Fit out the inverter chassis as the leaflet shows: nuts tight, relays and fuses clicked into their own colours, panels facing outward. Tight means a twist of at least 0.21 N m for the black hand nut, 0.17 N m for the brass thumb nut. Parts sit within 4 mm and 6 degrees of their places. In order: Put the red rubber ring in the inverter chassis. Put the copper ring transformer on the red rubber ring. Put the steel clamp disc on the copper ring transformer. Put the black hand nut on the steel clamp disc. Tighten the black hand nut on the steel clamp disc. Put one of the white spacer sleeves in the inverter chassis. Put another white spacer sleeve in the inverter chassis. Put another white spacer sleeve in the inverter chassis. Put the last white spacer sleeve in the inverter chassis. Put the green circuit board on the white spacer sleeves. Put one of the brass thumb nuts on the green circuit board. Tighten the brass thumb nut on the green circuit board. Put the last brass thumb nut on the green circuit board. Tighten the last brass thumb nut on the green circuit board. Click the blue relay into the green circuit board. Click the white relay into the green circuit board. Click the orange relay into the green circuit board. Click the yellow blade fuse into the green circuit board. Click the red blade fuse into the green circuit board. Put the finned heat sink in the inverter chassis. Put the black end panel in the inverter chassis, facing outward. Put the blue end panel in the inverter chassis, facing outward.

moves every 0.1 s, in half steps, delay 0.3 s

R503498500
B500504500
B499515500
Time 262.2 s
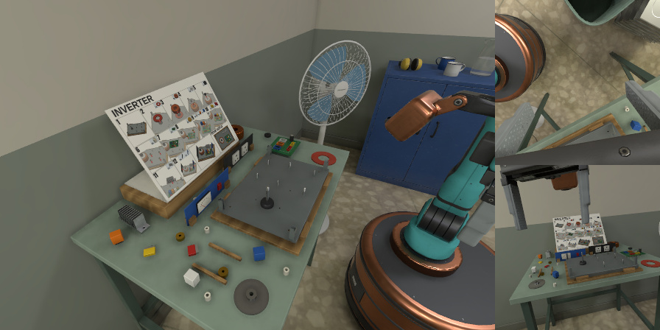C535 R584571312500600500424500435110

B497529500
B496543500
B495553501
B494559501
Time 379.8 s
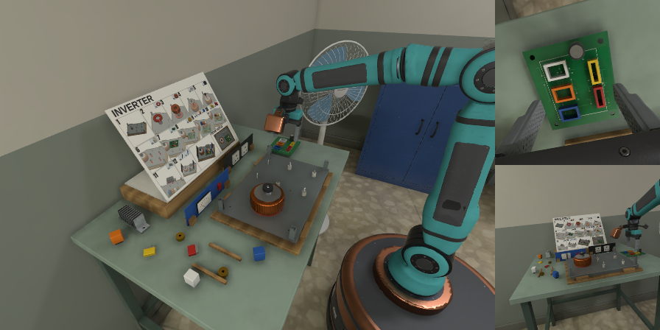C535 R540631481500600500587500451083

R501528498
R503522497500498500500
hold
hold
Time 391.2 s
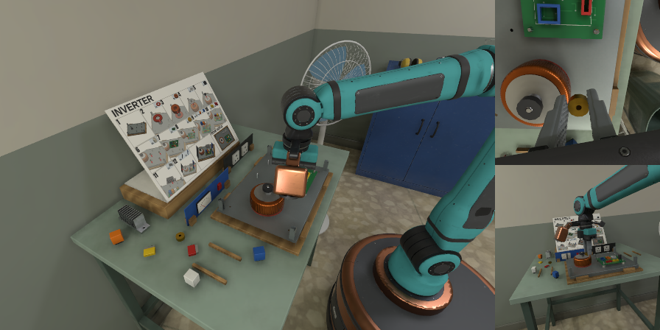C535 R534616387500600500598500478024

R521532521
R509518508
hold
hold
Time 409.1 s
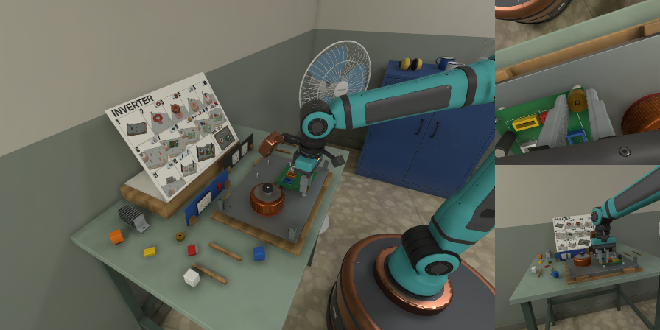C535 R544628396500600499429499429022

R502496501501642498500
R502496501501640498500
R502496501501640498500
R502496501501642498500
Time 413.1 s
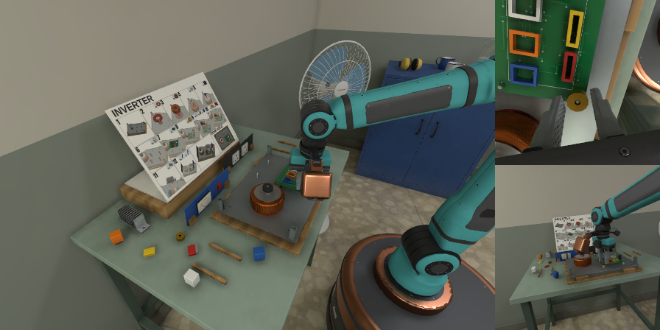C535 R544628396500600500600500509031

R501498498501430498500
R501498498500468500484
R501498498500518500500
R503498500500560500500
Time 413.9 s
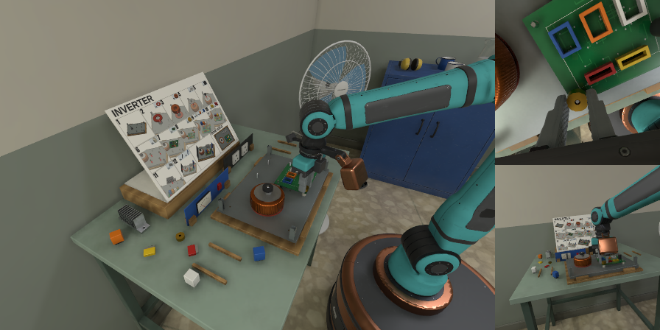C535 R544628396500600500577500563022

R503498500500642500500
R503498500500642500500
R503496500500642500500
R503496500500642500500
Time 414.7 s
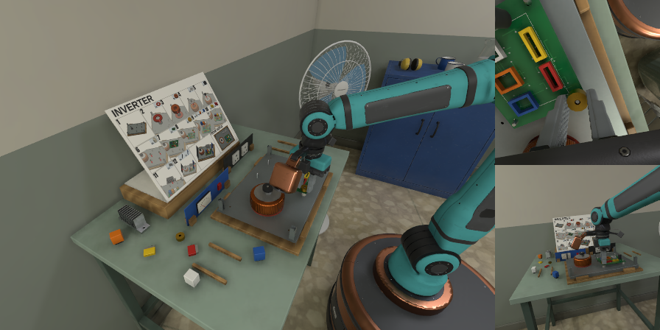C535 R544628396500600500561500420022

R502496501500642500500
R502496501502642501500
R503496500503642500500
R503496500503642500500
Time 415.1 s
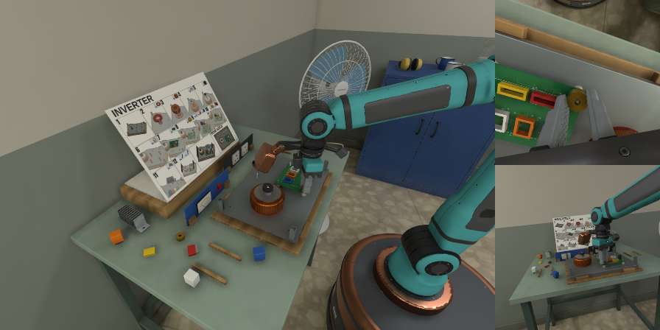C535 R544628396500600499483500401022

R503496500501642498500
R502496501501640498500
R502496501501640498500
R502496501501642498500
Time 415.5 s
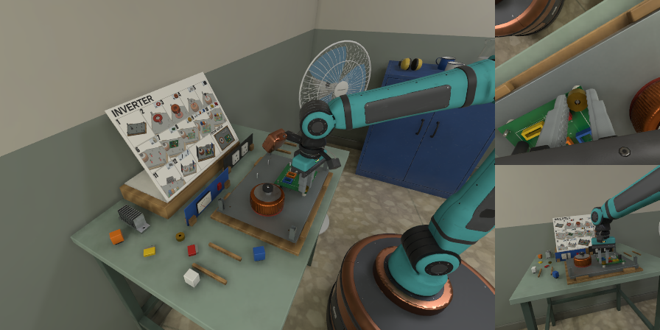C535 R544629396500600500416500446022

R503496500501642498500
R503496500500642500500
R503496500500642500500
R503496500498640499500
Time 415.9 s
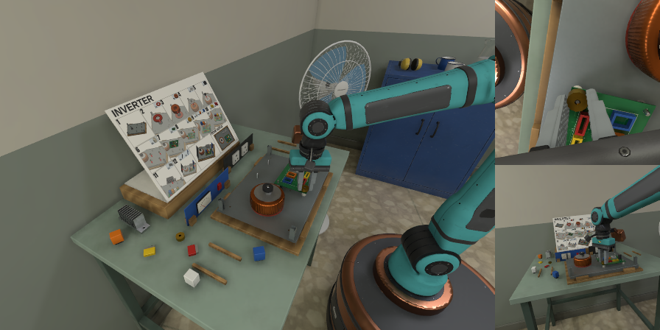C535 R544629396500600500403500525022

R503496500498626499500
R503496500498606499500
R503496500498570499500
hold
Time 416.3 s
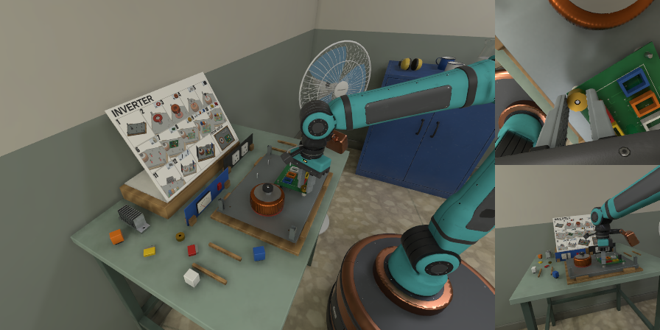C535 R544629396500600500452500588022

hold
hold
hold
R503496500500470500514
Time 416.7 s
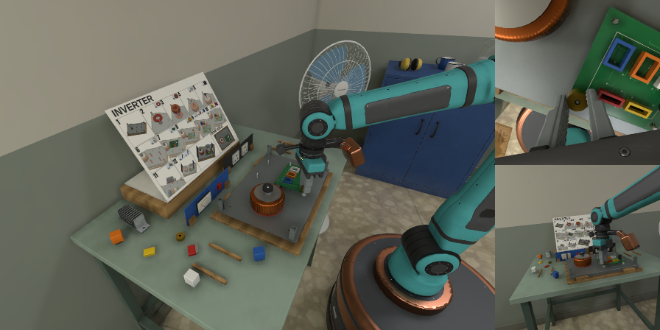C535 R544629396500600500489500599022

R503496500500436500509
R503496500500400500500
R503498500500378500500
R501498498500364500500
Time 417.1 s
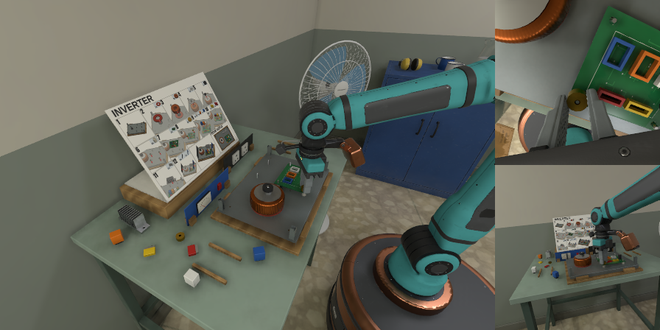C535 R544628396500600500482500598037

R501498498500360500500
R501498498500358500500
R503498500500358500500
R503498500500358503500
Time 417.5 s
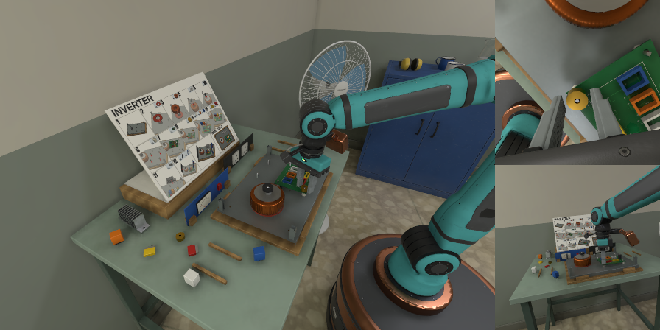C535 R544628396501600500423501563031

R503498500500358503500
R503498500500360503500
R503498500500360500500
R500498500500358500500
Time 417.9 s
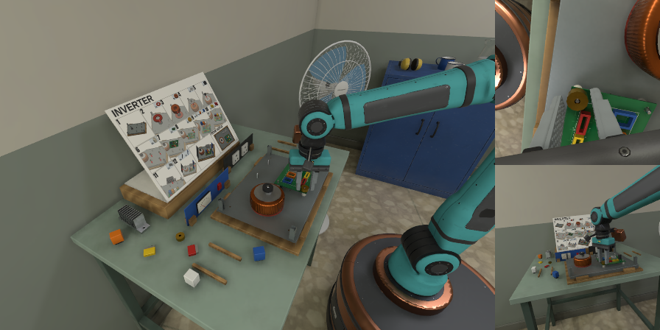C535 R544628396501600500401501486031

R500498500500358500500
R503498500499358502500
R503498500499360502500
R503498500499358502500
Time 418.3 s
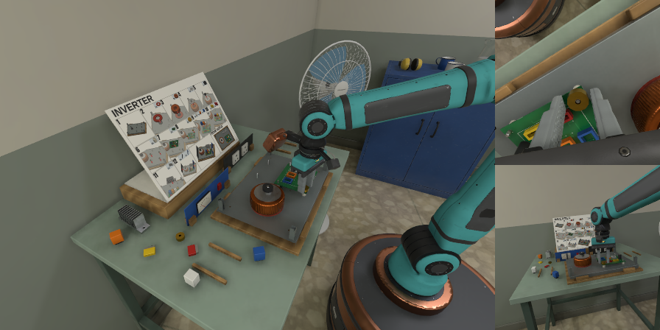C535 R544628396501600500443501418031

R501496498499358502500
R501496498500358500500
R503498500500360500500
R503498500500360500500
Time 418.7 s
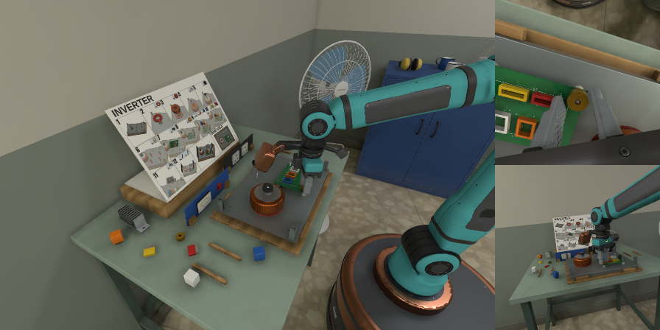C535 R544628396500600500522500402031

R502498501498358499500
R500498500498358499500
R500498500500358500500
R501498498500358500500
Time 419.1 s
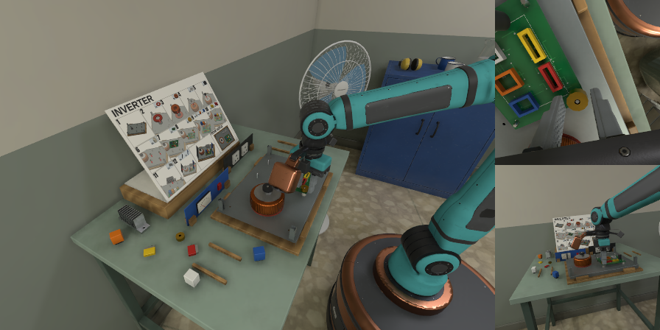C535 R544628396500600500586500449031

R503498500500362500500
R503498500500374500500
R503498500500394500500
R501498498501430498500
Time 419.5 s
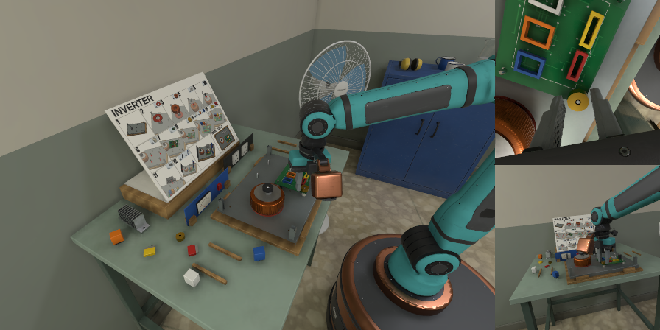C535 R544628396499600500596500529031

R501498498501470498480
R501498498501516498500
R503498500500556500500
R503498500500592500500
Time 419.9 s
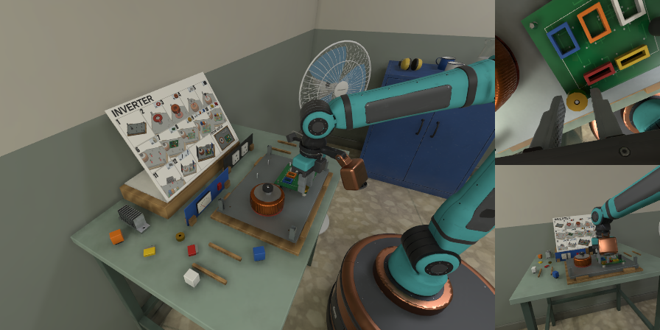C535 R544628396500600500565500576031

R503498500500614500500
R503498500500626500500
R503498500500630500500
R503496500500632500500
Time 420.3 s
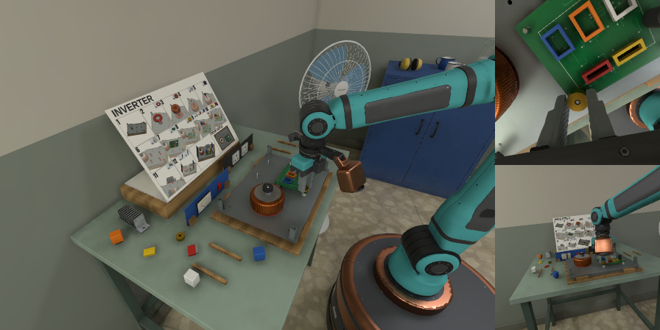C535 R544628396500600500586500551022

R503496500500632500500
R501496498500632500500
R501496498500632500500
R501496498500632500500
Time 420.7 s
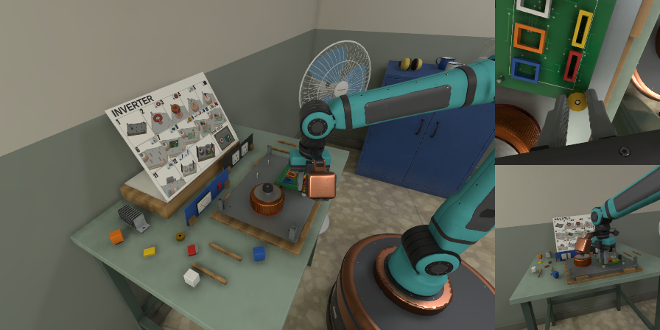C535 R544628396500600500598500479022

R501496498502632501500
R500496500502632501500
R500496500502632501500
R500496500502632501500
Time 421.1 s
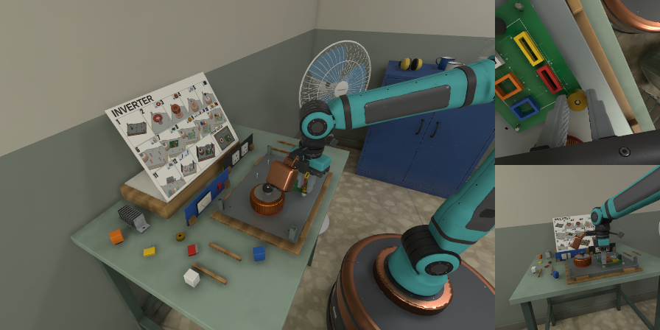C535 R544628396501600500555500417022

R502496501502632501500
R502496501502632501500
R502496501502632501500
R502496501503632500500
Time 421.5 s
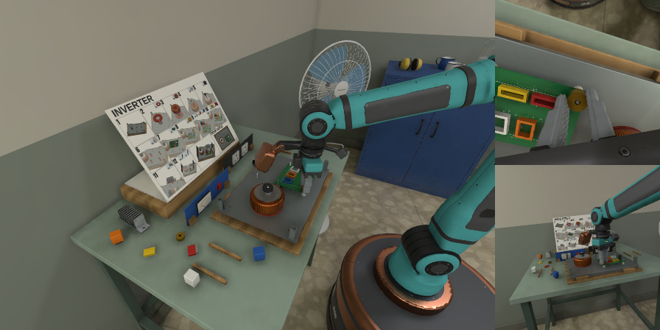C535 R544629396500600499482500402022

R502496501501630498500
R502496501501618498500
R502496501501604498500
R502496501501592498500
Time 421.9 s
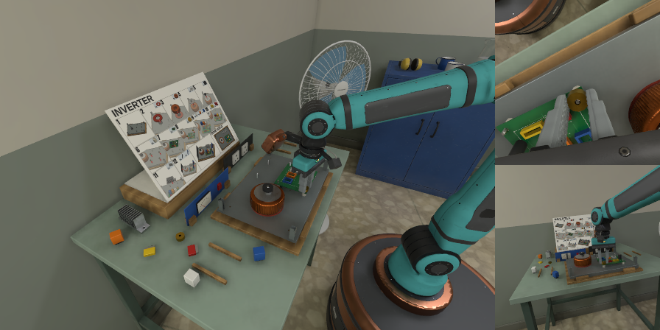C535 R544629396500600499418500442022

R502496501501586498500
R502496501501578498500
R502496501501572498500
R502496501501564498500
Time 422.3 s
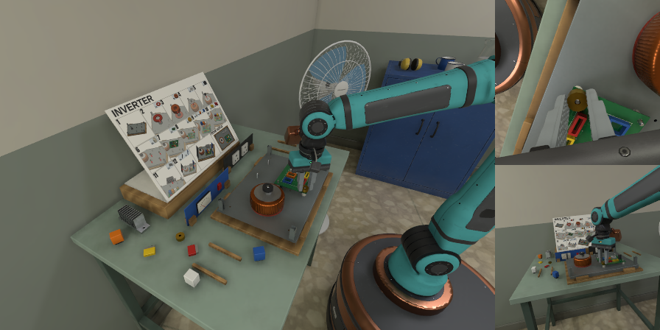C535 R544629396500600499400500499022

R502496501501558498500
R502496501500552500500
R502496501500550500500
R502496501500544500500
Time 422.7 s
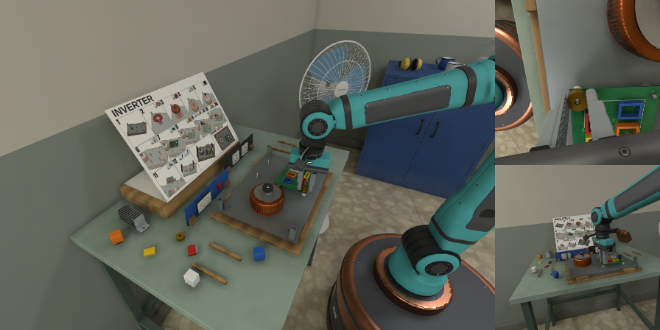C535 R544629396500600500408500540022

R502496501500538500500
R502496501500526500500
hold
hold
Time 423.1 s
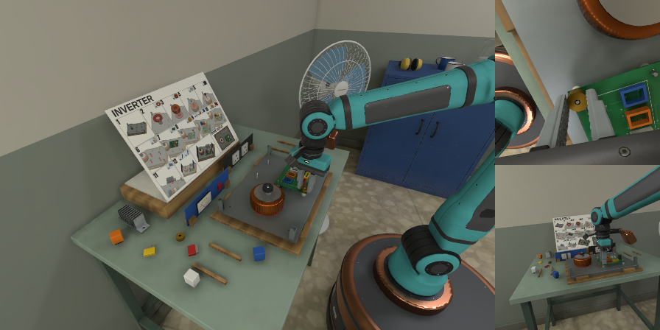C535 R544629396500600500423500563022

hold
hold
R503496500500502500515
R503496500500502500507
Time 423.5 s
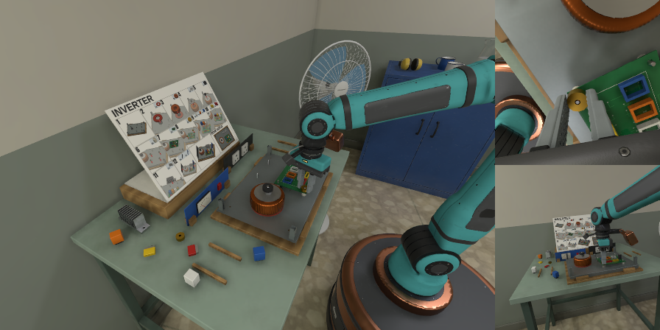C535 R544629396500600500428500570022

hold
R503498500
hold
hold
R500476500
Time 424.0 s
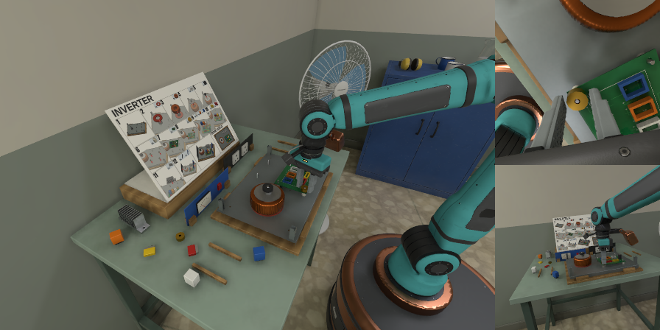C535 R544628396500600500429500570029

R493454496500498500500
R466428484500496500500
R434416469500494500508
R397422451500490500500
R373440436500488500500
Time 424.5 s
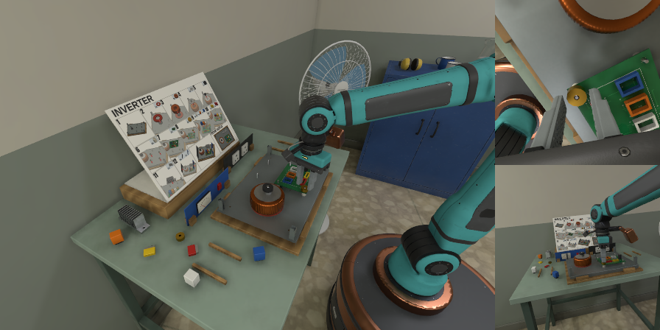C535 R542623396500600500428500570029

R360462424500486500500
R355480417500486500500
R352494417499486502500
R351504419499486502500
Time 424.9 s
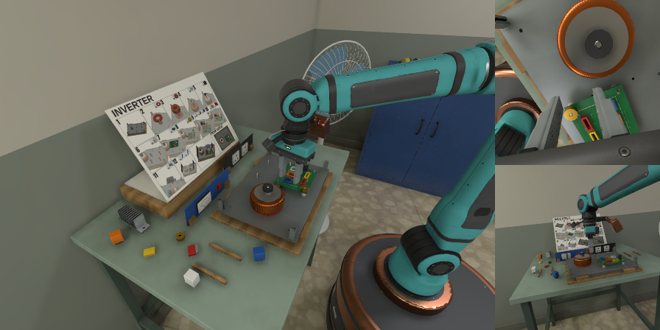C535 R523612386501600500424500565037

R350516426499486502500
R347524432499486502500
R346534443499488502500
R345542453499488502500
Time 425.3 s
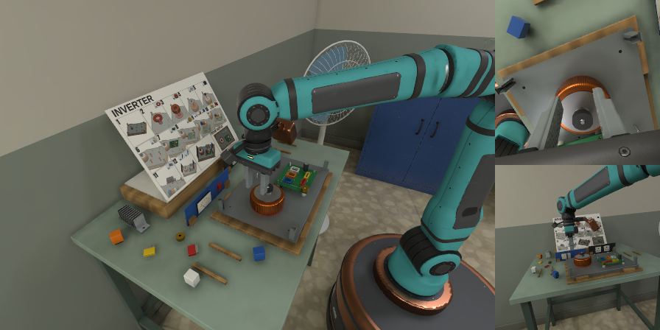C535 R498612373501600500419500559037

R346552465499490502500
R350560471499490502500
R368568481499492502500
R394572488500494503500
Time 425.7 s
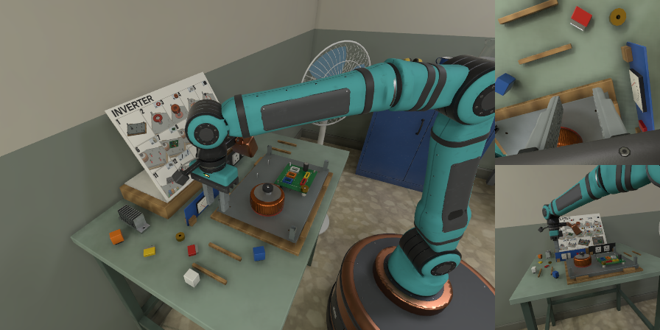C535 R473618364501600500415501553037

R432572497500496503500
R464568498
R486556501
R497546500
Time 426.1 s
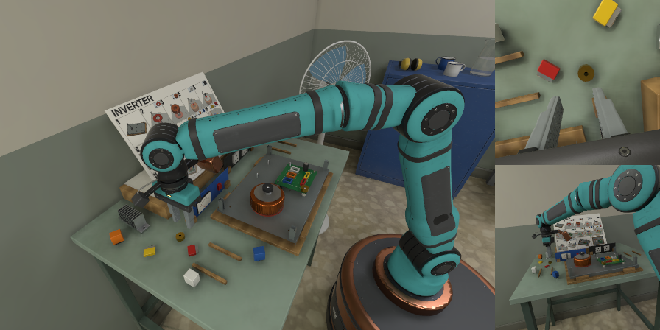C535 R453630361501600500413501550037

R500534500
R500524500
R503514500
R503506500
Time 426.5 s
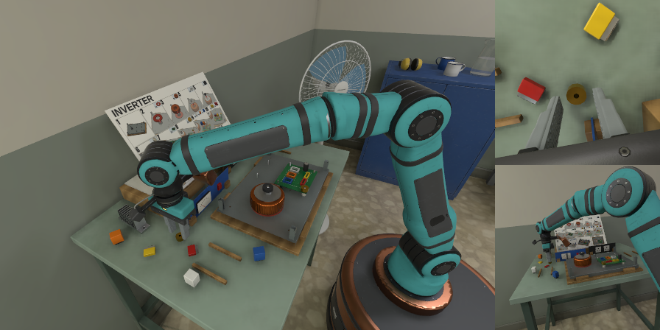C535 R451639362500600500413500549037

hold
hold
R503496497
R503496497500500500478
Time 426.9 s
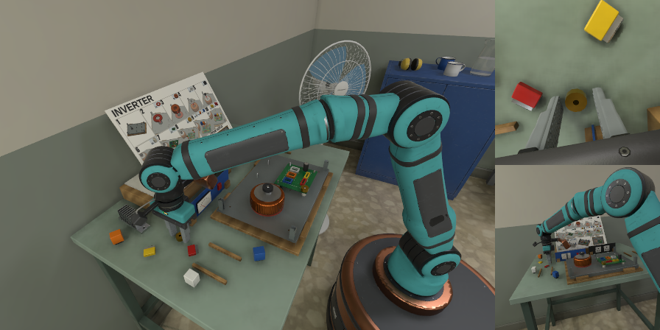C535 R451641362500600500413500549037

hold
hold
hold
hold
hold
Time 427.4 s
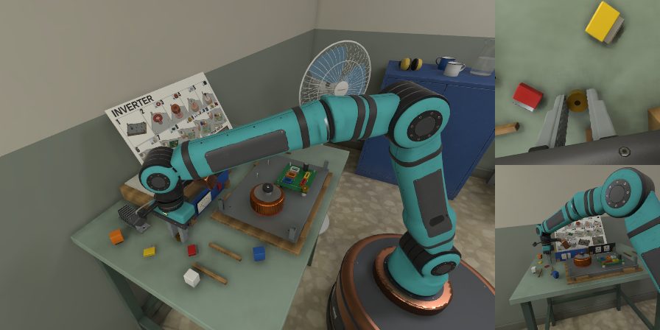C535 R451641361500600500413500549023

hold
hold
R506496500
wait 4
R503476500500498500500
R507456501500492500500
R526432504500476500500
R547422509500456500500
